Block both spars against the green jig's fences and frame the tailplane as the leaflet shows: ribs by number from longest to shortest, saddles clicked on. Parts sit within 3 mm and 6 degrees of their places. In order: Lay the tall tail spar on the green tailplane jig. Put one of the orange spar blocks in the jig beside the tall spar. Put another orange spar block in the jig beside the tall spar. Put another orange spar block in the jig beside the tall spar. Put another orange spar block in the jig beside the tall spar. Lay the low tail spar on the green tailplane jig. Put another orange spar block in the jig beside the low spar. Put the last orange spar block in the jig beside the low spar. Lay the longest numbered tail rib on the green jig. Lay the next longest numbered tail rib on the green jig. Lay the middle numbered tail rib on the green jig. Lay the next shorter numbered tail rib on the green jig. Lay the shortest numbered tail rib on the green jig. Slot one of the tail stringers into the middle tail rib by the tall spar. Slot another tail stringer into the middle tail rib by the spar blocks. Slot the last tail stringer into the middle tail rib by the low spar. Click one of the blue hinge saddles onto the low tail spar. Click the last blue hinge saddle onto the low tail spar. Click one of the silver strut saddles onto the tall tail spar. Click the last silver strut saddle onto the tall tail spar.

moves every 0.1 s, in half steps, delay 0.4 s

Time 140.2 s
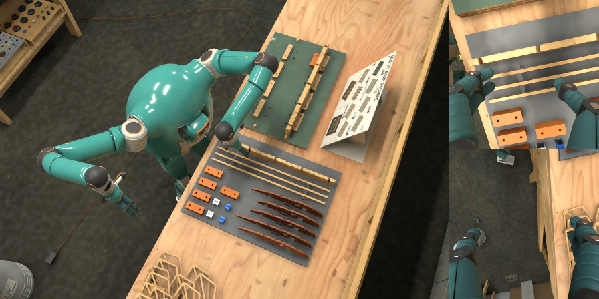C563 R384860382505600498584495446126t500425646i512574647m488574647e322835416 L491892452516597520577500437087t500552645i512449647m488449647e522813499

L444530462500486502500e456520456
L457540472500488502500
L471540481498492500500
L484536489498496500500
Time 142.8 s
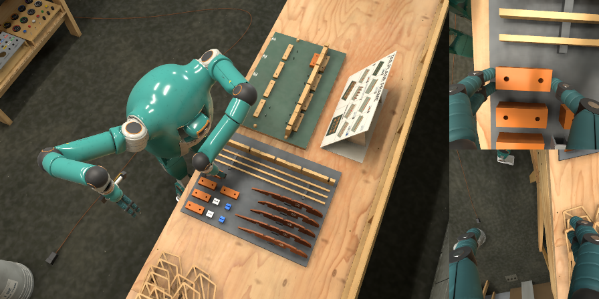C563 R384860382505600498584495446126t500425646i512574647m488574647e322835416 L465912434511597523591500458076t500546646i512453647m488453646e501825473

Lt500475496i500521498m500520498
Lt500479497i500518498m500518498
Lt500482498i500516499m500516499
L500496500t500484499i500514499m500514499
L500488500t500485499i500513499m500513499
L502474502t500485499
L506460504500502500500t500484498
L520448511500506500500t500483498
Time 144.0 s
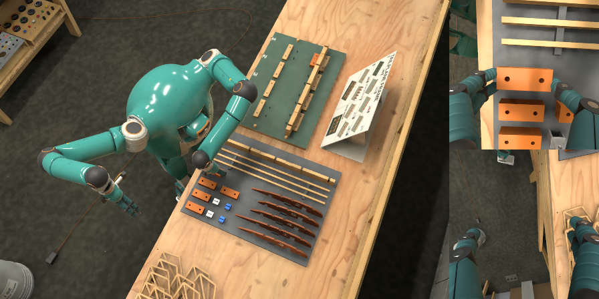C563 R384860382505600498584495446126t500425646i512574647m488574647e322835416 L466907434511597523590500457073t500545645i512456647m488456647e501822475

L584474550500526498500
L586482552500526498500
L586488556502526500500
L588492558502528500500e555500582
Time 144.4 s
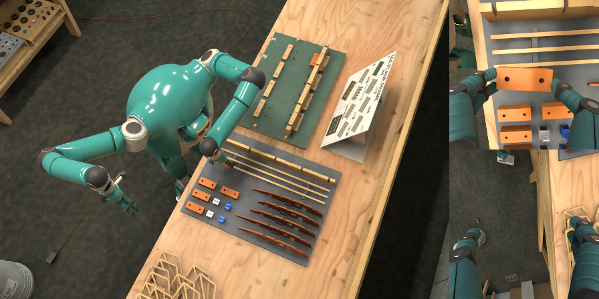C563 R384860382505600498584495446126t500425646i512574647m488574647e322835416 L475896440513597522586500448073t500545645i512456647m488456647e510815485

L588496560500530500500t500484499e546498588
L585496564500530500500e544504594
L583500568500528498500
L581500570500528498500
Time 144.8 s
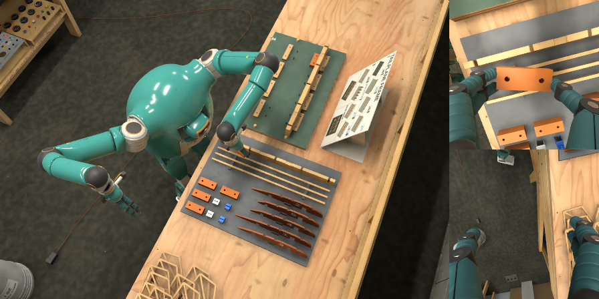C563 R384860382505600498584495446126t500425646i512574647m488574647e322835416 L493891451517597519574500433073t500545645i512456647m488456647e524813502

L579498571502530500500t500483498i500514499m500514499
L577500575502530500500
L575500579500530498500t500482498e511528619
L573500581500530498500t500483498e499528618
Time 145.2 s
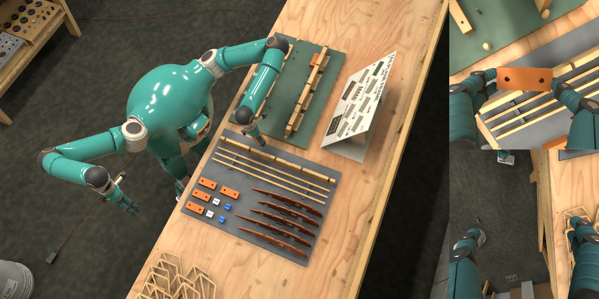C563 R384860382505600499584495446126t500425646i512574647m488574647e322835416 L512890465520597515557500418073t500545646i512456647m488456647e534815523

L569500583502530500500e491534618
L564500587502530500500e481540617
L562500589500530498500e471546617
L558498591500530498500
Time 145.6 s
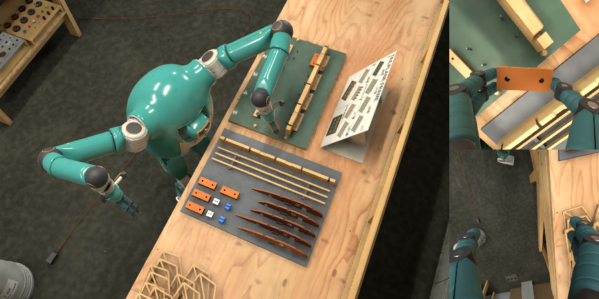C563 R384860382505600498584495446126t500425646i512574647m488574647e322835416 L529890481523597510537500407073t500545645i512456647m488456647e539821548

L556500592502530500500
L554500594502530500500
L552500596500530498500
L548500596500530498500e439552575
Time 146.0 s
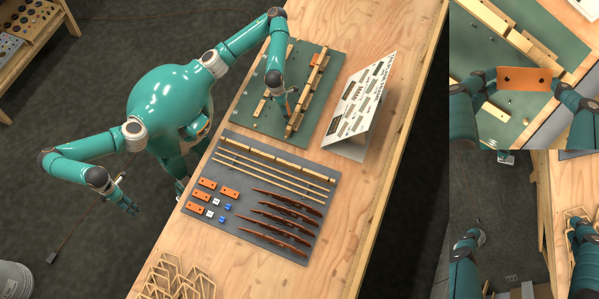C563 R384860382505600499584495446126t500425646i512574647m488574647e322835416 L546890502525597503512500401073t500545645i512456647m488456647e535829574

L546500598502530500500e441550564
L546502596502528500500e446542550
L542504594500526500500e448532540
L536512586500526500500e455530532
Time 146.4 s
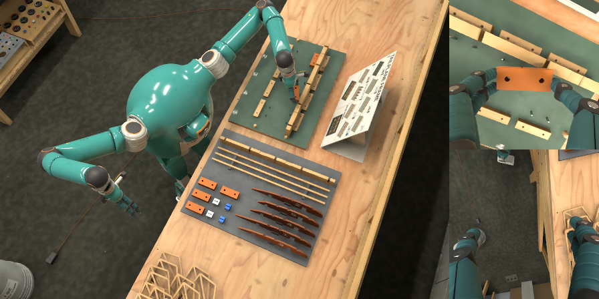C563 R384860382505600499584495446126t500425646i512574647m488574647e321835416 L557890523525597497490500401073t500545645i512456647m488456647e523840596

L531524573502522498500e465526523
L524536553502516498500
L513546527
L506544510500502500500
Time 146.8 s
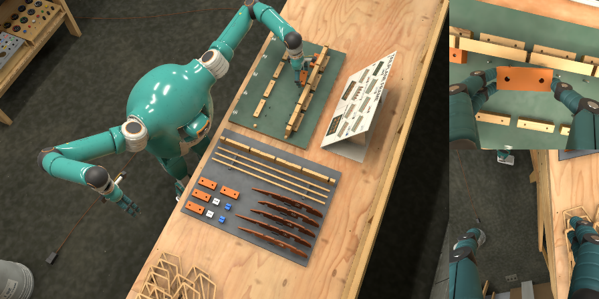C563 R384860383505600498584495446126t500425646i512574647m488574647e322835416 L566891541524597493472500404073t500545645i512456647m488456647e510849607

L502534502
L500520500
hold
hold
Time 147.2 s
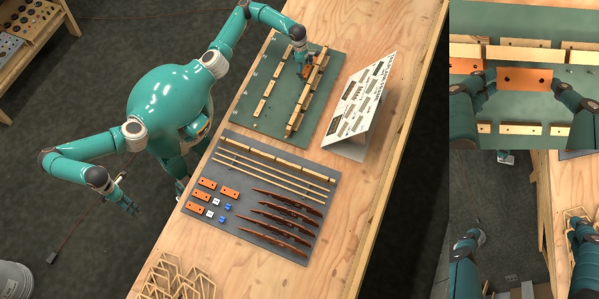C563 R384860383505600498584495446126t500425646i512574647m488574647e322835416 L572899556523597490458500409073t500545645i512456647m488456647e504853611

L500500500
hold
L502504496
L506508492
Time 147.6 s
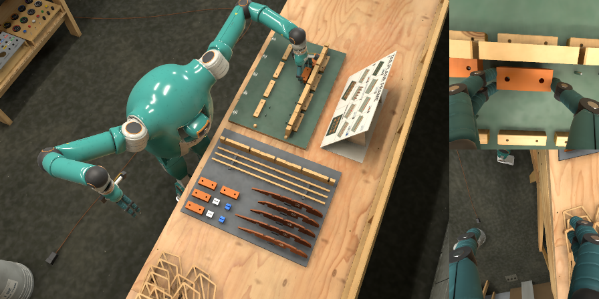C563 R384860382505600498584495446126t500425646i512574647m488574647e322835416 L572903556523597489458500409073t500545645i512456647m488456647e503853611

L508510490
L508512492
L504514496e504502498
L502518500e504506498
L500518500500502500500e500502500
L500518500e500502500
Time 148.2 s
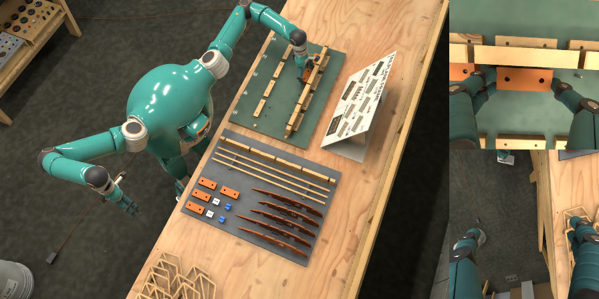C563 R384860382505600498584495446126t500425646i512574647m488574647e322835416 L573905555523597490458500409073t500545645i512456647m488456647e505852611

L500514500
hold
hold
L500504500
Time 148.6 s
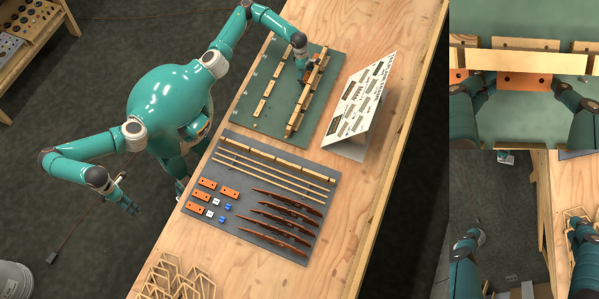C563 R384860383505600498584495446126t500425646i512574647m488574647e322835416 L574909554522597489458500409073t500545645i512456647m488456647e505853610

Lt500484499i500513499m500513499
Lt500492500i500507500m500507500
L500502500t500501500i500501500m500501500
Lt500501500i500498500m500498500
L500500500t500502500i500497500m500497500
L498494498t500503500i500496500m500496500
L498482500t500506500i500495500m500494500
L496468496500498500500t500505500m500496500
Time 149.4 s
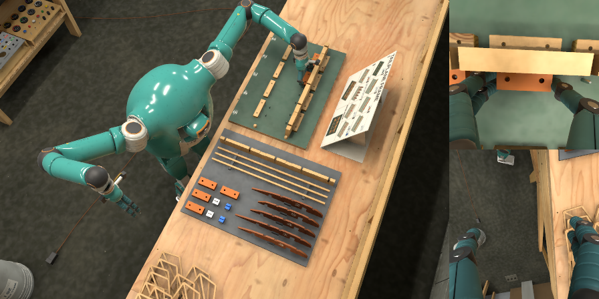C563 R384860382505600498584495446126t500425646i512574647m488574647e322835416 L574910554523597490457500410073t500546646i512455647m488455647e506853610

L493454486500494500500t500503500
L483448465500490500500
L470450443500484500500e529486481
L461460424500478500500e539482474
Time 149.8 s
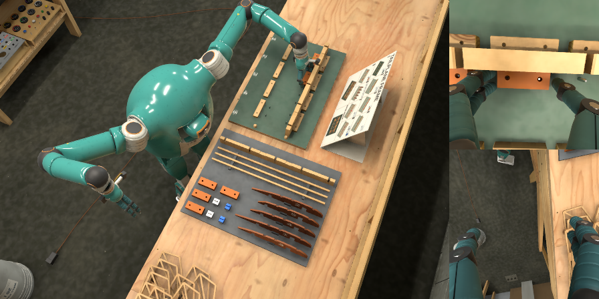C563 R384860382505600498584495446126t500425646i512574647m488574647e322835416 L573908554522597489457500410082t500550646i512451647m488451647e505853610

L456470414500474500500e548472464
L454480412500474502500e552464456
L452486408500474502500e556460448
L450492408500472500500
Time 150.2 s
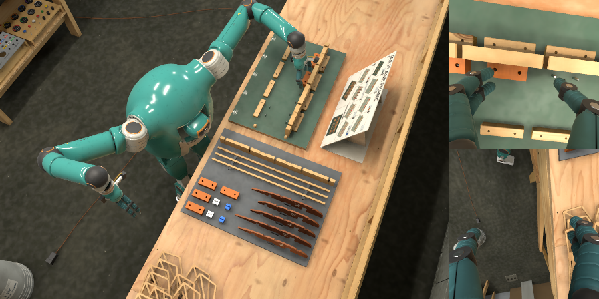C563 R384860383505600498584495446126t500425646i512574647m488574647e322835416 L569897545524597492467500406087t500553646i512449647m488449647e509850608

L448496406500472500500
L448498404498470500500
L448498404498470500500
L446500406500470502500
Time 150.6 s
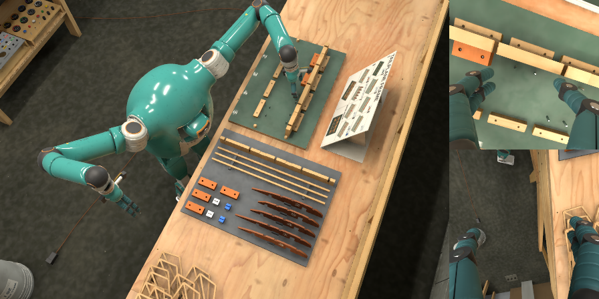C563 R384860383505600498584495446126t500425646i512574647m488574647e322835416 L559892525525597497486501401087t500553646i512449647m488449647e520843599

L444500406498470502500e535450385
L444500406498472500500e523452379
L442498405498472500500e513456376
L442500405500470502500e505464376
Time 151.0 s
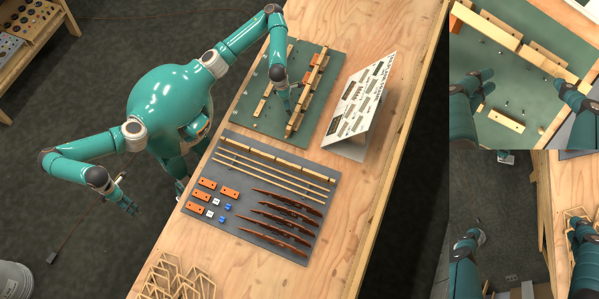C563 R384860383505600498584495446126t500425646i512574647m488574647e322835416 L547892504525597503508501400087t500553646i512449647m488449647e533832580

L440498407500470502500
L440500409498472500500
L438502409498472500500
L438500409500470500500e467486384
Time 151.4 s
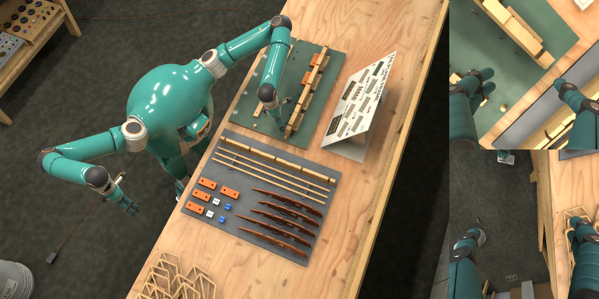C563 R384860382505600498584495446126t500425646i512574647m488574647e322835416 L535892483524597508530501404087t500553646i512449647m488449647e539822553

L438500409500470500500e461490392
L438500411498472500500e454498396
L438498413498472500500e450502404
L439502417498474500500e448506412
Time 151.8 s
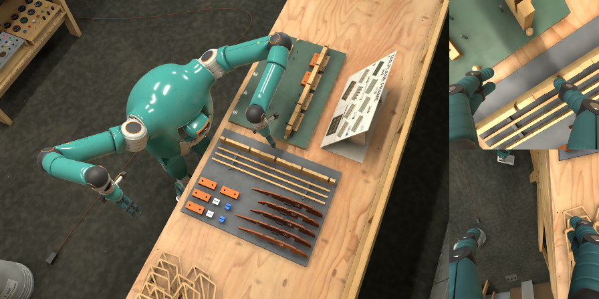C563 R384860382505600498584495446126t500425646i512574647m488574647e322835416 L524891466522597513548501412087t500553646i512449647m488449647e536817526

L441504419498474500500
L443506424500474500500
L443510426500476502500
L445514430498478500500
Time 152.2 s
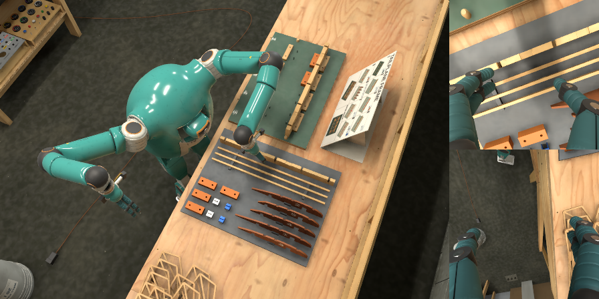C563 R384860382505600498584495446126t500425646i512574647m488574647e322835416 L509891444519597518568501427087t500553646i512449647m488449647e526816502

L449516432498478500500
L453522438500478500500
L456530442500480500500
L464536452498484500500
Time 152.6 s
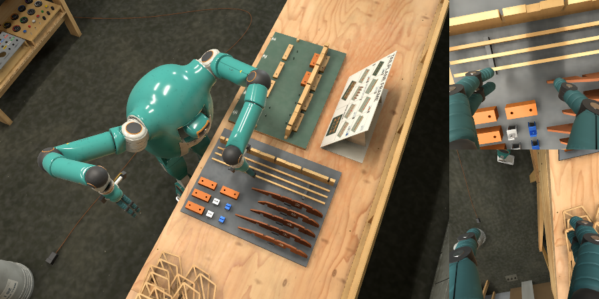C563 R384860382505600498584495446126t500425646i512574647m488574647e322835416 L496893427515597521581501441087t500553646i512449647m488449647e514820484

L473540465498490500500
L485540479498494500500
L494532492
L498520498
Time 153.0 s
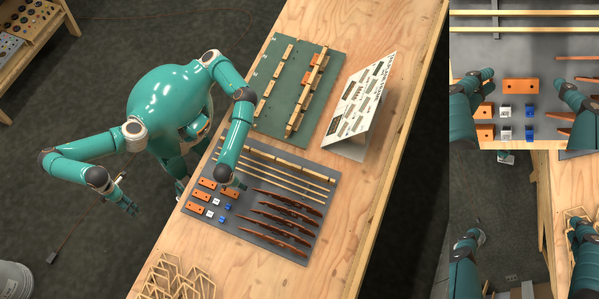C563 R384860382505600498584495446126t500425646i512574647m488574647e322835416 L486898413511596524589501455087t500553646i512449647m488449647e501829471

L500510500500500500500
L500502500
hold
hold
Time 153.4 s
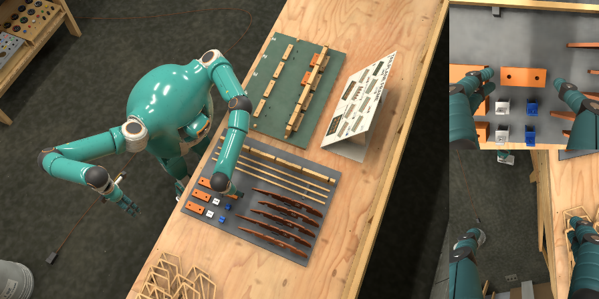C563 R384860382505600498584495446126t500425646i512574647m488574647e322835416 L483906409511597524591500458087t500553646i512449647m488449647e496835466

L498512498
L498524498
L498528498
L498520500
L500512500
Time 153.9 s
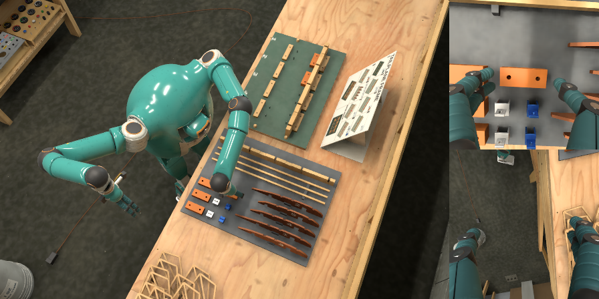C563 R384860382505600498584495446126t500425646i512574647m488574647e322835416 L483907409511597524591500458087t500553646i512449647m488449647e496836466

hold
hold
hold
Lt500493500i500505500m500505500
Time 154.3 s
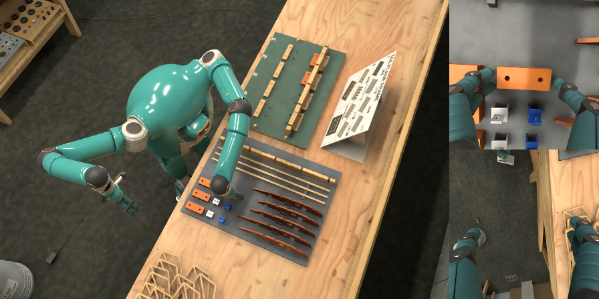C563 R384860382505600498584495446126t500425646i512574647m488574647e322835416 L483912409511597524591500458087t500553646i512449647m488449647e496839465

hold
Li500505500m500505500
Lt500498500i500505500m500505500
Lt500504500i500501500m500501500
Lt500492500i500507500m500508500
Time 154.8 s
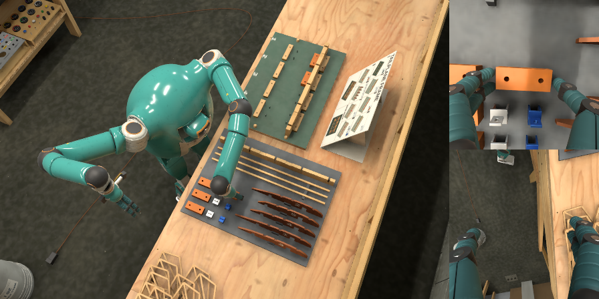C563 R384860382505600498584495446126t500425646i512574647m488574647e322835416 L483912409511597524591500458082t500550646i512451647m488451647e496839465

Lt500479498i500516499m500515499
Lt500469495i500524497m500524497
Lt500472495
hold
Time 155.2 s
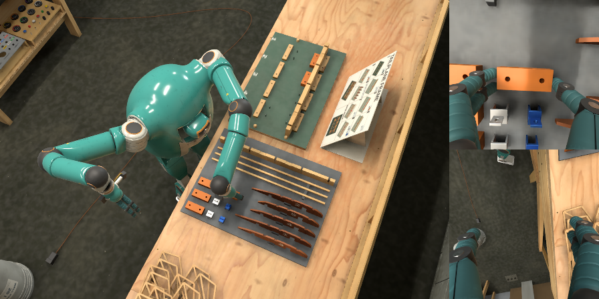C563 R384860382505600498584495446126t500425646i512574647m488574647e322835416 L483912409511597524591500458077t500548646i512454647m488454647e496839465

Lt500477496i500520497m500520497
Lt500480497i500518498m500518498
L500496500t500482498i500516498m500517498
L500488500t500483498i500515498m500515498
L502474502t500484499i500514499m500514499
L504458506500502500500i500513499m500513499
L513446517500508500500t500484499i500512499
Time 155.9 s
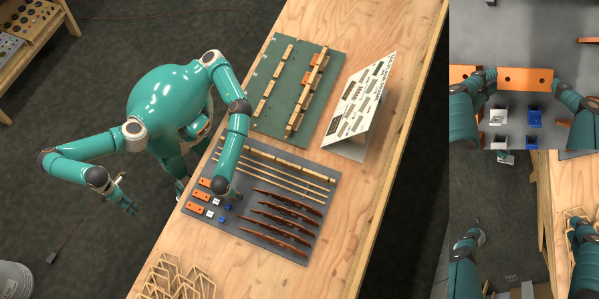C563 R384860382505600498584495446126t500425646i512574647m488574647e322835416 L483912409511597524591500458072t500546645i512457647m488457647e496839465

L531440533500514500500
L546444550500522500500
L555452560500526500500
L561466567502528500500e561452569
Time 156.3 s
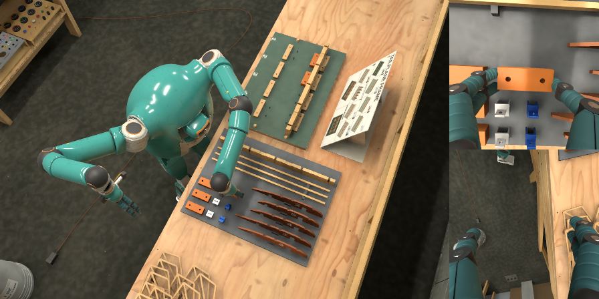C563 R384860382505600498584495446126t500425646i512574647m488574647e322835416 L483905410511597523590500457073t500547645i512457647m488457646e497836466

L565476573502530500500
L565482577502532500500
L567490577502532500500
L567492579500532500500
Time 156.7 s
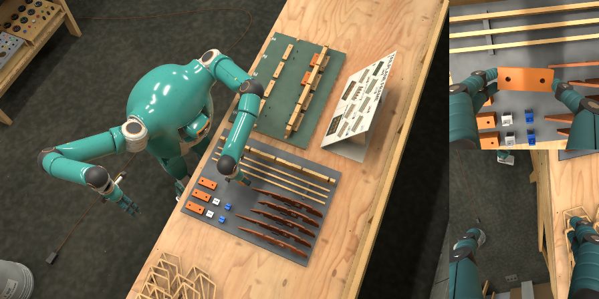C563 R384860383505600498584495446126t500425646i512574647m488574647e322835416 L494894421515597520582500442073t500547645i512457647m488457646e507825477

L567494583500532500500
L564496585502534498500
L564500587502534498500e544496600
L562500589502534500500e540502606
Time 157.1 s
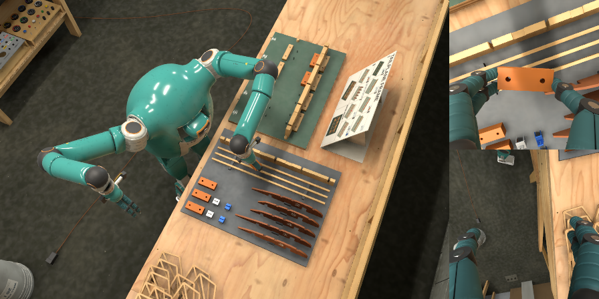C563 R384860382505600499584495446126t500425646i512574647m488574647e321835416 L508891438519597517565500424073t500547645i512457647m488457646e521817494

L560500589502534500500e533506612
L560502591502534500500
L558498593500534500500
L554500594500534500500
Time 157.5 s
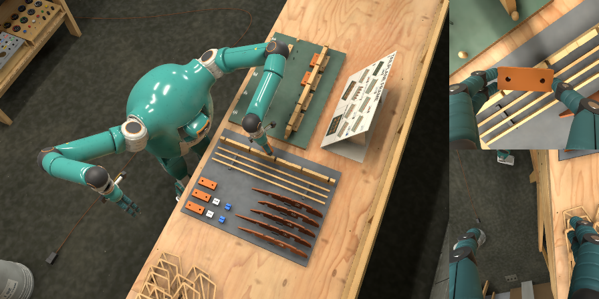C563 R384860382505600498584495446126t500425646i512574647m488574647e321835416 L522890457523597511544500410073t500547645i512457647m488457646e533816515

L552500594502534500500
L552500594502534500500
L552500596502534500500
L550500598500534498500
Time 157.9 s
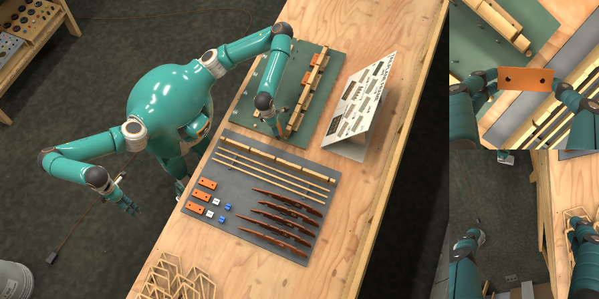C563 R384860382505600498584495446126t500425646i512574647m488574647e322835416 L535890477525597505519500402073t500547645i512457647m488457646e539819541

L546500600500534498500
L544502598502532500500
L544504594502532500500
L540512584502530500500e445546576
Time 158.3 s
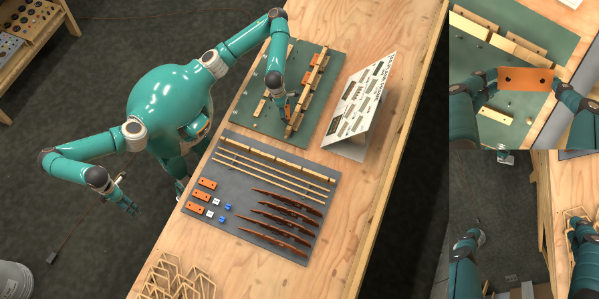C563 R384860382505600499584495446126t500425646i512574647m488574647e322835416 L544890496525597499496500400073t500547645i512457647m488457646e536828570

L533524573502526500500e451544558
L524538551500518500500
L513548527500510500500
L504544510
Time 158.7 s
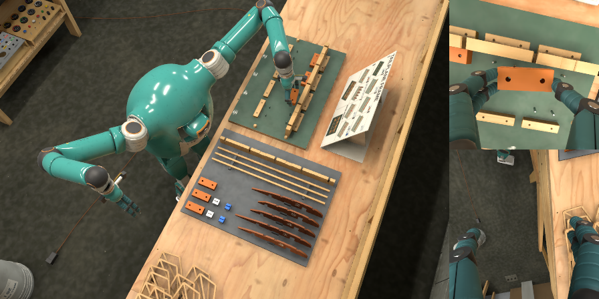C563 R384860383505600498584495446126t500425646i512574647m488574647e321835416 L555891519524597492469500405073t500547645i512457647m488457646e524839594

L500534502
L500520498
L500508500
hold
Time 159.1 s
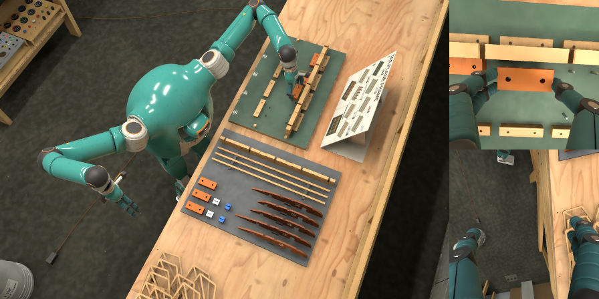C563 R384860383505600498584495446126t500425646i512574647m488574647e322835416 L559900529523597489458500409073t500547645i512457647m488457646e516845603

hold
L506504494
L512508493
L510512492502500500500
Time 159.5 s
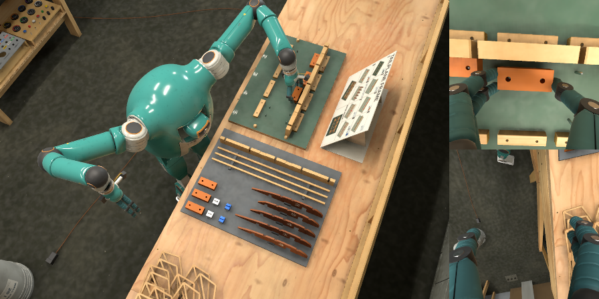C563 R384860382505600498584495446126t500425646i512574647m488574647e322835416 L559904529523597490458500409073t500547645i512457647m488457646e516845603

L506512494
L502516498
L500518500
L500518500
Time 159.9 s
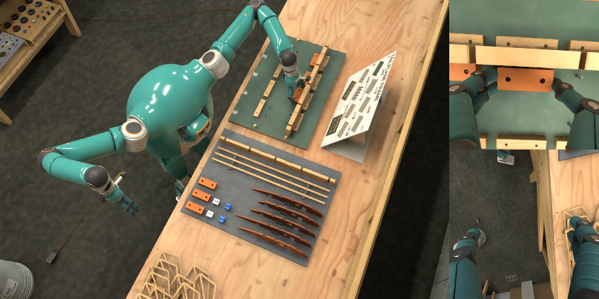C563 R384860382505600498584495446126t500425646i512574647m488574647e322835416 L561905528523597490458500409073t500547645i512457647m488457646e517845602

L500516500
hold
hold
L500502500t500488499i500509499m500510499
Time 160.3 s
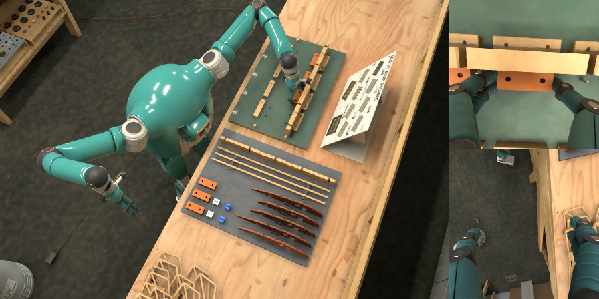C563 R384860382505600498584495446126t500425646i512574647m488574647e322835416 L561908527523597491458501409073t500547645i512457647m488457646e518844601

L500500498t500496500i500503500m500503500
Lt500501500i500499500m500499500
L498498498t500502500i500498500m500498500
L498486498t500503500i500497500m500497500
L498474496t500504500i500496500m500496500
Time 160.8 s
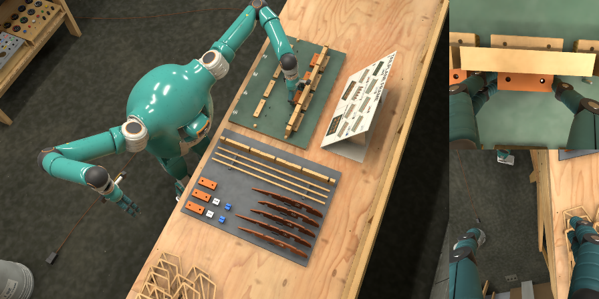C563 R384860382505600498584495446126t500425646i512574647m488574647e322835416 L561910527523597490458501409073t500547645i512457647m488457646e518844601

L493460488500496500500t500504500i500494500m500494500
L485454473500490500500
L472456449500484500500i500497500m500497500
L461462428500478500500
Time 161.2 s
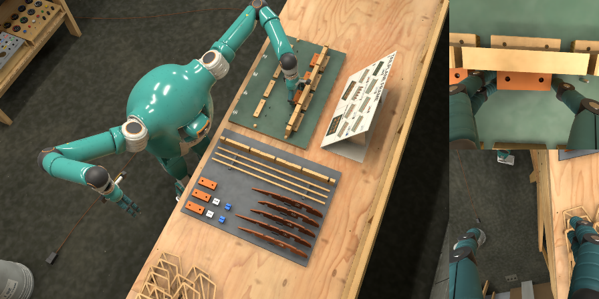C563 R384860383505600498584495446126t500425646i512574647m488574647e322835416 L561908527523597490458501409079t500550645i512453647m488453647e518844601

L453472418500472500500
L450480414500470500500e552452412
L446486412500470502500
L444488412500468500500
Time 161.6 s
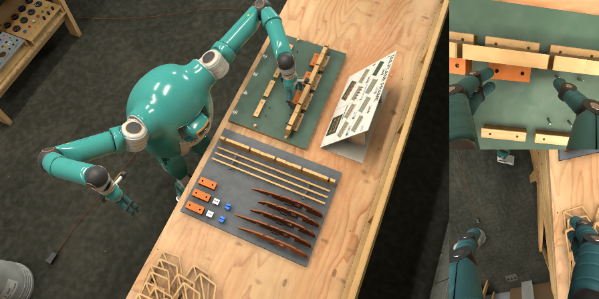C563 R384860383505600498584495446126t500425646i512574647m488574647e322835416 L557899521524597492464501407087t500553645i512449647m488449647e522841597

L440496411500466502500
L440496409498468500500
L438498411498468500500
L434500413498466502500e497462372
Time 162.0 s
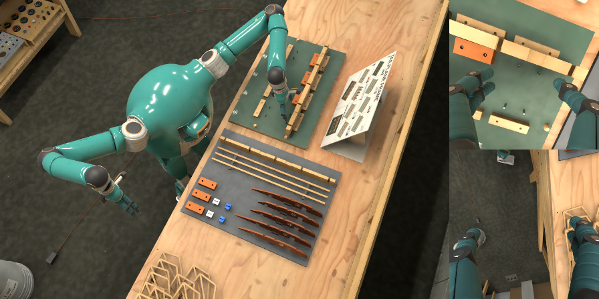C563 R384860383505600498584495446126t500425646i512574647m488574647e322835416 L545894500525597498488501401087t500553645i512448647m488448647e533831578

L430500415498466502500
L427500417498466500500
L425500419500466500500
L423500421500466500500e459480386
